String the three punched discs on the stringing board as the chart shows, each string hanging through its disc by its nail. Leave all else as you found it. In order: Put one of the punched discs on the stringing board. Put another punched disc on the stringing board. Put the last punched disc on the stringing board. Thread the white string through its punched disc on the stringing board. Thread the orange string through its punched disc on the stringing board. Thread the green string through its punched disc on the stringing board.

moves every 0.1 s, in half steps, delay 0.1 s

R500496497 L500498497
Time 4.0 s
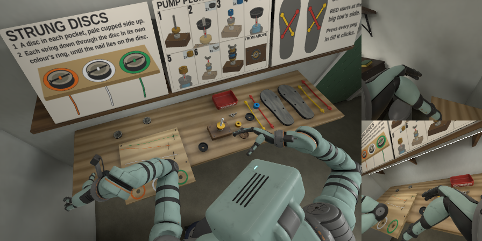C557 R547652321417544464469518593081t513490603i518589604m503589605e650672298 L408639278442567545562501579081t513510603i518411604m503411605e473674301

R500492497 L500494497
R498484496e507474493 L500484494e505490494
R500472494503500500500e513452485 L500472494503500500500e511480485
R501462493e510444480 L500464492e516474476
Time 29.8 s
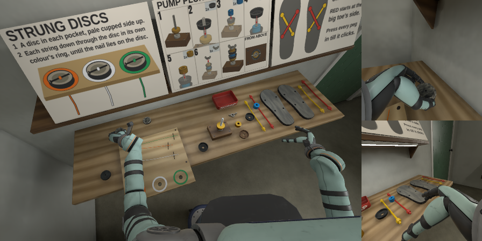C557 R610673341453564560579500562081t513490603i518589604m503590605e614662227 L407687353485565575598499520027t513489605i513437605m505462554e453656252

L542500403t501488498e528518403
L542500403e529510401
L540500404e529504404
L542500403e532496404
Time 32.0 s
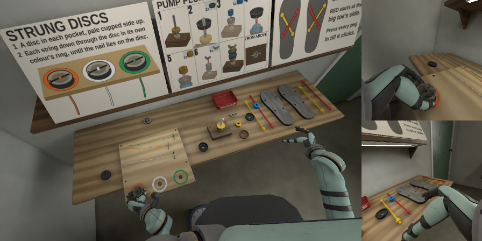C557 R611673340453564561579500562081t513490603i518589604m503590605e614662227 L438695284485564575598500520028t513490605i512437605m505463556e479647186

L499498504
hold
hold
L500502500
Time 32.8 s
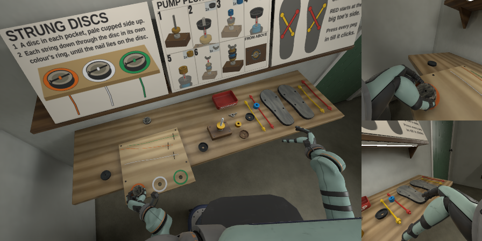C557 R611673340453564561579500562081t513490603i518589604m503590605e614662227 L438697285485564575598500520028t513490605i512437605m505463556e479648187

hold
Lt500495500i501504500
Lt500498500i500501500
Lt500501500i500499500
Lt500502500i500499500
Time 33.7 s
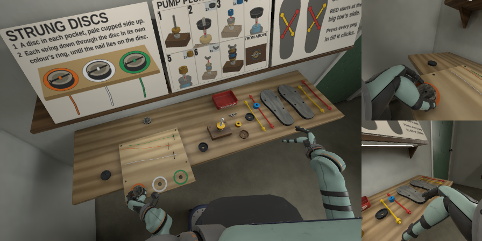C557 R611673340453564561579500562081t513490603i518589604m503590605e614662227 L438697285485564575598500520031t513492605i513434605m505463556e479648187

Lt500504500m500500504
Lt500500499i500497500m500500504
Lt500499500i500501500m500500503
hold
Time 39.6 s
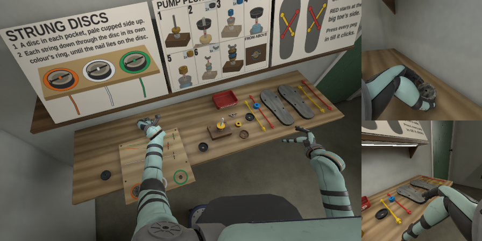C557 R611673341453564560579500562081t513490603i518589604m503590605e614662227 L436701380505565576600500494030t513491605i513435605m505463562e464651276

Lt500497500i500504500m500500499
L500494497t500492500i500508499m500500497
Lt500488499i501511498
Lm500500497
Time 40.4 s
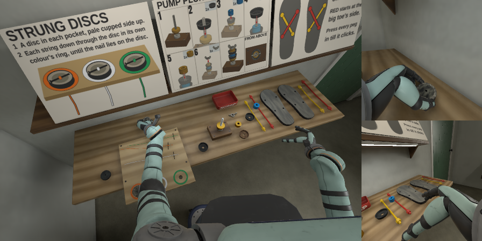C557 R611673341453564560579500562081t513490603i518589604m503590605e614662227 L436701380505565576600500494027t513490604i513437605m505463557e464651276

L501476499
L501450499m500500498e487506484
L504438482e486514466
L510436459e492524446
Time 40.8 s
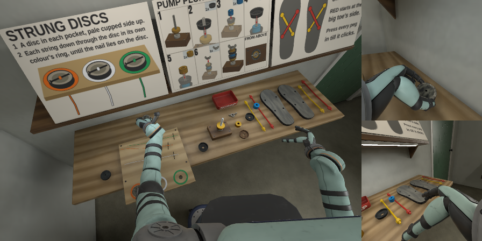C557 R611673341453564560579500562081t513490603i518589604m503590605e614662227 L436694380505565576600500494027t513490604i514437605m505463555e462651274

L519454434t501488499i500512498m500499498e498532426
L523480413e505534411
L526496404e511530405
L525500403501500501500e512524404
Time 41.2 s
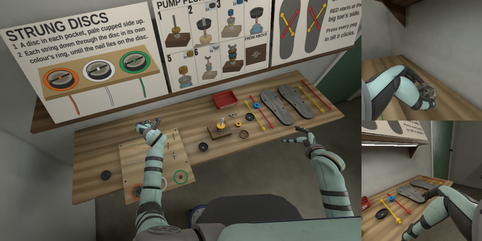C557 R611673340453564560579500562081t513490603i518589604m503590605e614662227 L440687364505565576600500494028t513490604i512437605m505462553e462658258

L526500401e514518403
L526500401e515512404
L526500401e518504404
L528500403e518498404
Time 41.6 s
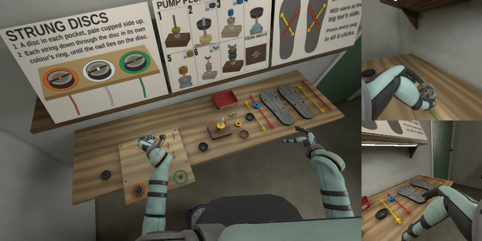C557 R611673341453564560579500562081t513490603i518589604m503590605e614662227 L448687340505565576600500494028t513490604i512437605m505462552e467662231

L525500403e518490404
L526502401e519484403
L526500401e519476403
L526500401e521470404
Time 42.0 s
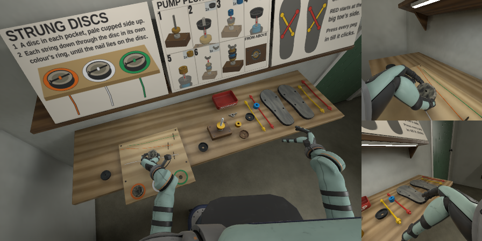C557 R611673340453564560579500562081t513490603i518589604m503590605e614662227 L453687321505564576600500494028t513490604i512437605m505462552e470660215

L526502404e521462407
L526502404e521454410
L523510415e519454422
L518522432e516464442
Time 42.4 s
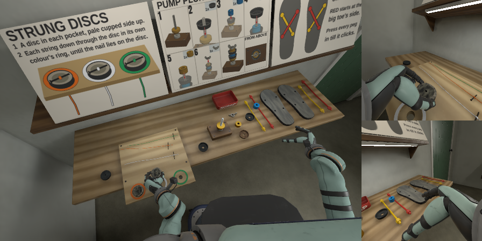C557 R611673340453564561579500562081t513490603i518589604m503590605e614662227 L459688299504564576600500494028t513490604i512437605m505462552e475652194

L512530458e512480469
L506532483
L500522497
L499512501
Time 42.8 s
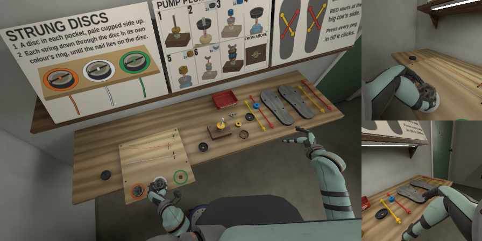C557 R611673340453564561579500562081t513490603i518589604m503590605e614662227 L461694292504564577600500494028t513490604i512437605m505462552e478647186

L500504500t500488499
hold
hold
hold
hold
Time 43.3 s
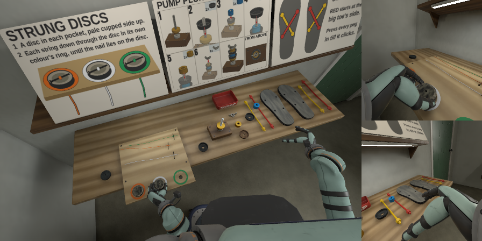C557 R611673340453564561579500562081t513490603i518589604m503590605e614662227 L461695292505564576600500494028t513490605i512437605m505462552e478647186

hold
L500498503
L499498504
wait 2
L500502500
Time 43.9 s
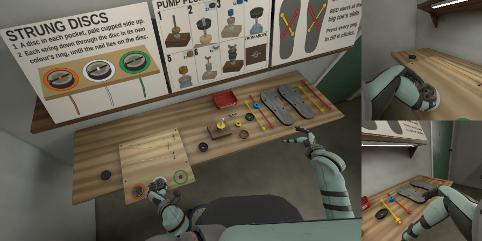C557 R611673340453564561579500562081t513490603i518589604m503590605e614662227 L461695292505564576600500494028t513490605i512437605m505462552e478648187

L500506500
L500506500t499488499
L500504500
hold
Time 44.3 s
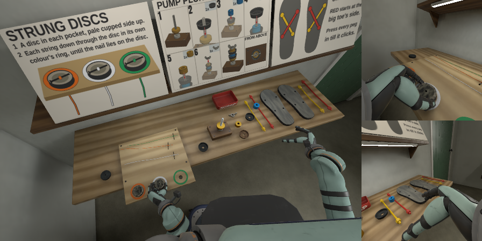C557 R611673340453564561579500562081t513490603i518589604m503590605e614662227 L461697292505564576600500494028t512490605i512437605m505462552e478648187

hold
Lt499494499i501506499
Lt499500500i500501500
Lt500501500i500499500
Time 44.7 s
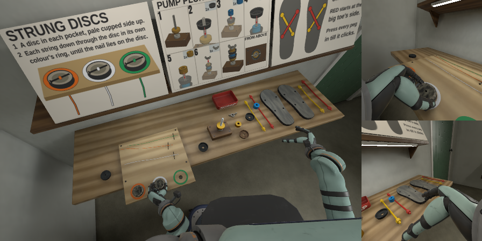C557 R611673340453564561579500562081t513490603i518589604m503590605e614662227 L461697292505564577600500494028t513490604i512437605m505462552e478648187

Lt500501500i500498500
Lt500502500i500497500
Lt500502500i500496500
Lt500507500i500487500m500501504
Lt499508500i500485500m500502506
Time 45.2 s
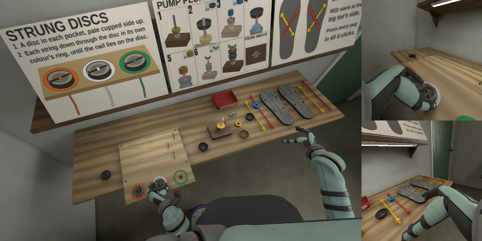C557 R611673340453564561579500562081t513490603i518589604m503590605e614662227 L461697292505564576600500494032t513493605i512436605m505462552e478648187

Lt499505500i500488499m500501507
Lt499501500m500500505
Li501500500m500499504
Lt500495500i501507501m500500502
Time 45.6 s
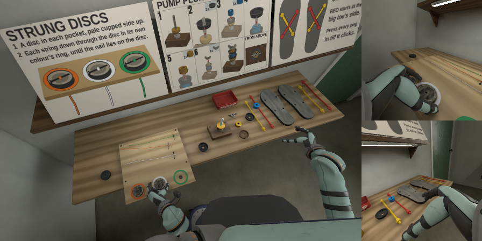C557 R611673340453564561579500562081t513490603i518589604m503590605e614662227 L461697292505564576600500494045t513500605i512421605m505464560e478648187

Lt500491500i500512501m500500499
Lt500488500i500513500m500500497
Lt500489500i500510500
Rm500499500 Lt499504500i500494500m500500502
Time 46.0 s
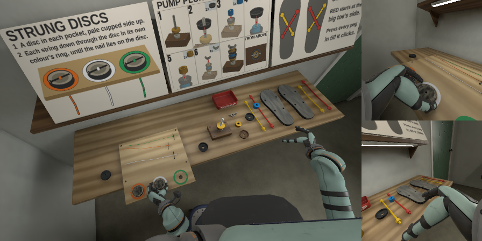C557 R611673340453564561579500562081t513490603i518589604m503590605e614662227 L461697292505564576600500494032t513492605i513432606m505463560e478648187

Ri498500500m500487500 Lt499508500i500490500
Ri497500500m500460488 Lt499509499i500490499m500500503
Ri496500500m501454471 Lt499507499i500497500
Ri497500500m502466461
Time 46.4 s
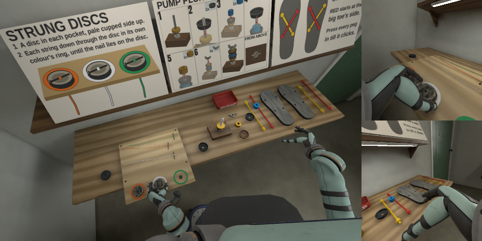C557 R611673340453564561579500562073t513490603i515589604m503560599e614662227 L461697292505564576600500494040t513497605i513424605m505463562e478648187

Rm502485470
Rm501496485 Lt499501500i500501500
Lt500497500
hold
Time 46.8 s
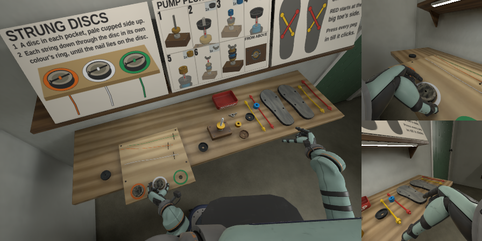C557 R611673340453564561579500562061t513489603i513589604m505537564e614662227 L461697292505564576600500494043t513500604i513425606m505463562e478648187

L499484501t500496501
L499458501
L483448500500496500500t500501500i500498500e492492491
L456454501500488500500e486496497
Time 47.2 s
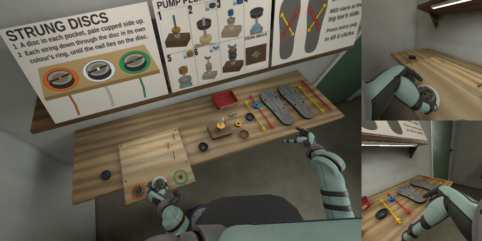C557 R611673340453564561579500562061t513490603i513588604m505537563e614662227 L461691292504564576600500494039t513496605i513425606m505463562e478647186

L431470501500482500500e489502506
L414488501500478500500e489508514
L407498502500476500500e486514520
L405500501501474501500e487516524
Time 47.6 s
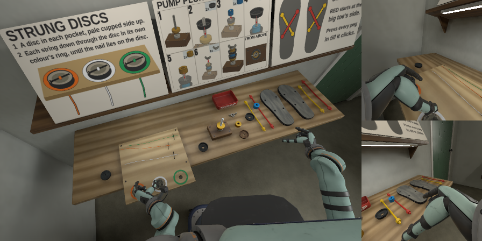C557 R611673340453564561579500562061t513490603i513588604m505537563e614662227 L447686292495564576600500506042t513498604i513424606m505463562e475647187

L404498499501474501500e486518528
L404498499500474500500e481518532
L402500501499474501500e480518537
L404498502499474501500e478518541
